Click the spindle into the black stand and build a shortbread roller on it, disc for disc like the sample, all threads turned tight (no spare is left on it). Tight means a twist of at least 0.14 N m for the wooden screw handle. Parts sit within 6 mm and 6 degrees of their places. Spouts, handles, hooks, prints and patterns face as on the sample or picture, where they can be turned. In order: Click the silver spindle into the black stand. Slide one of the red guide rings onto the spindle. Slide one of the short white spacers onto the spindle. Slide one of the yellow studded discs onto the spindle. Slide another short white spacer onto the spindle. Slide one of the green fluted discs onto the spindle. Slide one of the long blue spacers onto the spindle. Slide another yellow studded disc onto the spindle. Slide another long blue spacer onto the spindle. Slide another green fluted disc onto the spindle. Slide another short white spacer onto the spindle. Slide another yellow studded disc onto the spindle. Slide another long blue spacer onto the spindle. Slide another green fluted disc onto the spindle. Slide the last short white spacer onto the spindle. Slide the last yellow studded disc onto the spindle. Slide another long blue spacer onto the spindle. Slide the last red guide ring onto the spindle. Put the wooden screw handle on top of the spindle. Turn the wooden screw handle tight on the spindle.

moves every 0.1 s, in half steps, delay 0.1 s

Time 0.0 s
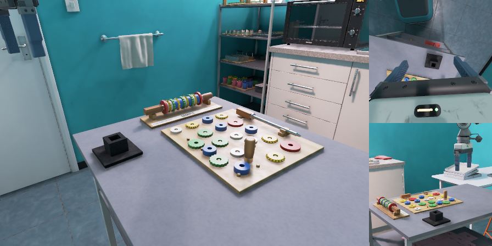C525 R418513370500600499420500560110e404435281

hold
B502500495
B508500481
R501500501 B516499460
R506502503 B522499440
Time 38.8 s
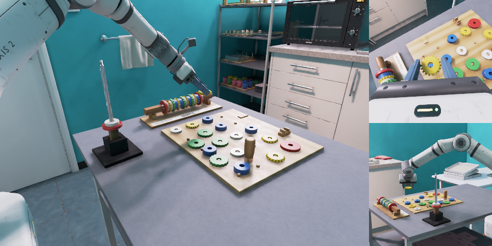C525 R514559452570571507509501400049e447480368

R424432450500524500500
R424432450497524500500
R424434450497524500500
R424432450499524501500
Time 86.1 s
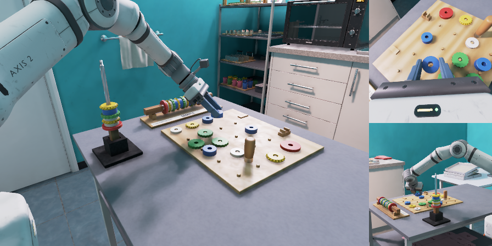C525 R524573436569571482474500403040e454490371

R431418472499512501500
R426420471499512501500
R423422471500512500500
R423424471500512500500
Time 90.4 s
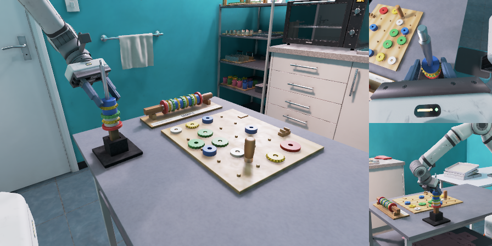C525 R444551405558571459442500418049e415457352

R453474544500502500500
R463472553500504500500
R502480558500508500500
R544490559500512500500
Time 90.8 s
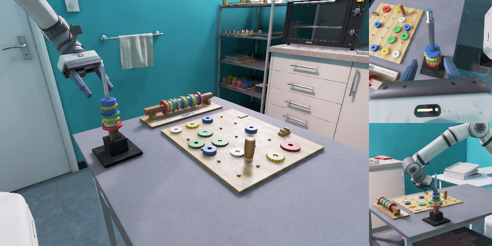C525 R437545416557571458440500420063e412462358

R577504546500516500500
R587516529500516500500
R593530511500518500500
R598544496500518500500
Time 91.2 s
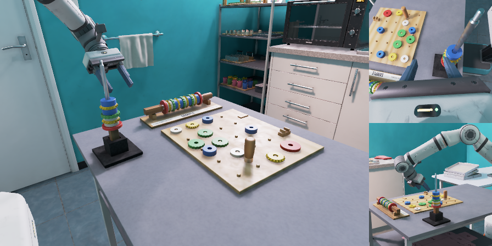C525 R451547423552571452432500427063e419469364

R601554486500518500500
R598558481501518499500
R595558478501520499500
R595560478500520500500
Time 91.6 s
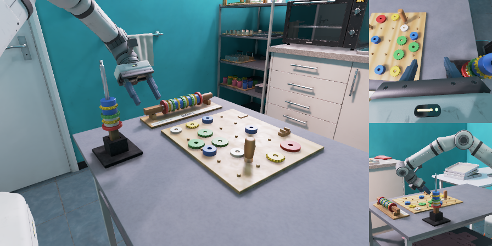C525 R472559420545571445423500437063e431476369

R595560475500518500500
R595562475500518500500
R591560474500518500500
R585556477500514500500
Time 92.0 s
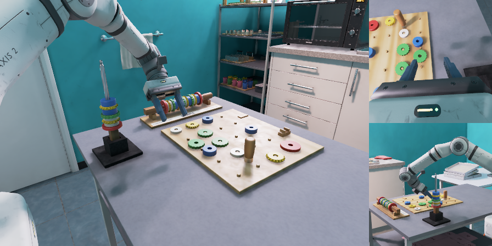C525 R491571416536571439414500448063e444485372

R567544482501508499500
R543528488501504499500
R519514493
hold
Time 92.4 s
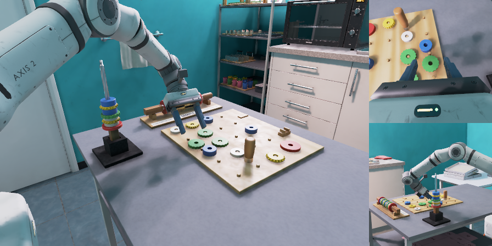C525 R504580412533571437411500454063e454493373

R500498500
R500498500
hold
hold
R502512491
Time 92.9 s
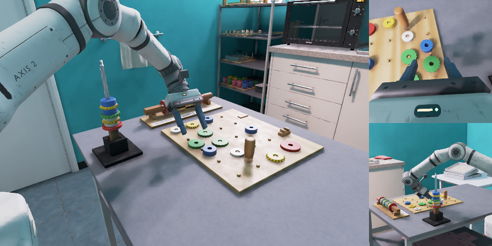C525 R504580412533571438412500453063e454493373

R506526484
R506536484
R505538491
R501532496
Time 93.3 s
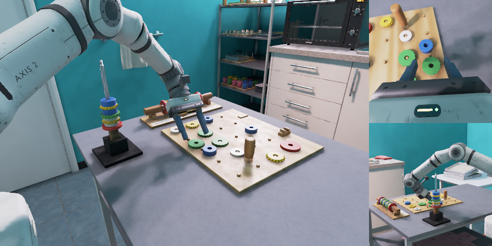C525 R505584410533571438412500453063e455494373

R501522499500500500460
R500510497500500500460
R500502497500500500460
hold
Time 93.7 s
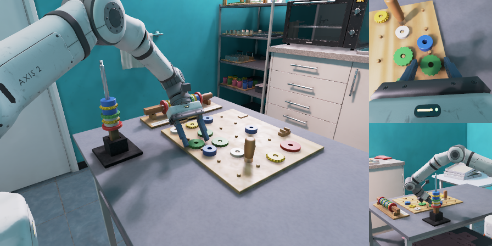C525 R505589409533571437412500453062e456497374

R500498500500500500460
R500500500500500500490
R500500500500500500490
R500500500500500500490
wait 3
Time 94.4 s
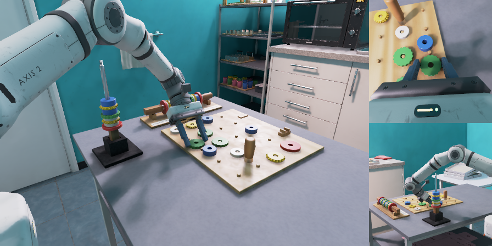C525 R505589409533571437412500453053e456497374

R499476499
R497450497
R490418499500496500500
R482402500500492500500
